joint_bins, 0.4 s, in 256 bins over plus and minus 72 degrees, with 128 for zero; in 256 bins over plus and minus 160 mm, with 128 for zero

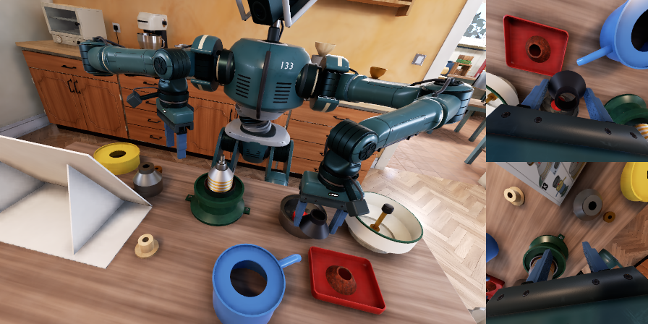R joints 91 52 -81 122 -85 98 -68, 377 -189 173, 0 -1 -100, -66 -75 0, 58. L joints 103 40 -108 96 -82 79 -126, 489 188 121, 1 0 -100, 0 -100 0, 68. Torso joints 318. Base. Camera 852 40 481, -84 -8 -54, -17 98 13

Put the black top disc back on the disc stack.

118 152 126 130 118 120 97 135 134 113 136 136 135 134 150 136 128 128 128 128
